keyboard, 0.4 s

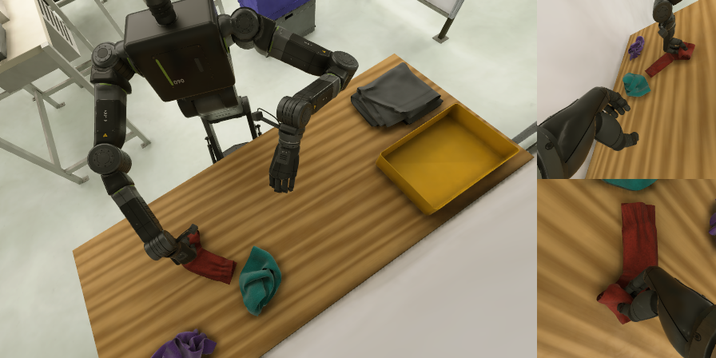R -443 953 173, -33 77 54, 40 63 -66, 4, tips 15 33 125, 22 52 126, 4 52 126, -13 47 122, -28 49 109. L -58 718 324, 0 100 0, 36 0 93, 45, tips 15 -17 125, 21 -77 125, 4 -77 125, -13 -76 121, -27 -79 109. Base. Camera 1786, -12 91 40, 99 14 0

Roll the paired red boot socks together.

R> a9 r1 s3 e10 x4 L> x1
